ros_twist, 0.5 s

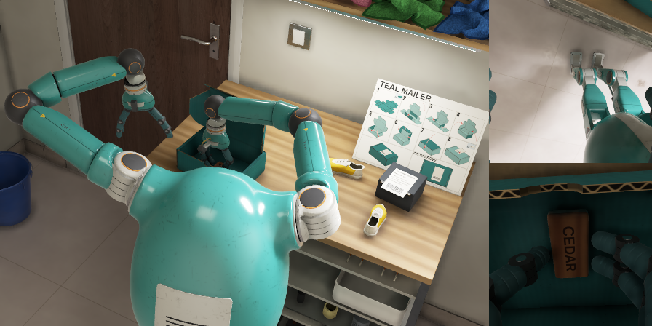R 460 110 914, 5 -3 -100, 35 94 -1, 36, tips 0 -27 146, 12 26 147, -12 26 146. L 315 295 1112, 3 -10 -99, 5 -99 11, 126, tips 0 75 145, 12 -74 147, -12 -74 147. Base. Camera -1092 -248 2261, 76 13 -64, 22 -97 6

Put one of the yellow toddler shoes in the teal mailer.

right_twist: {linear: {x: -0.030, y: -0.002, z: 0.166}, angular: {x: -0.08, y: -0.23, z: 0.02}}
right_gripper: {position: 0.075}
right_thumb: {thumb_x: 0.000, thumb_y: -0.036, thumb_z: 0.000}
right_index: {index_x: 0.000, index_y: 0.036, index_z: 0.000}
right_middle: {middle_x: 0.000, middle_y: 0.036, middle_z: 0.000}
left_twist: {linear: {x: 0.000, y: 0.000, z: 0.000}, angular: {x: 0.00, y: 0.00, z: 0.00}}
left_gripper: {position: 0.126}
left_thumb: {thumb_x: 0.000, thumb_y: 0.000, thumb_z: 0.000}
left_index: {index_x: 0.000, index_y: 0.000, index_z: 0.000}
left_middle: {middle_x: 0.000, middle_y: 0.000, middle_z: 0.000}
cmd_vel: {linear: {x: 0.000, y: 0.000}, angular: {z: 0.000}}
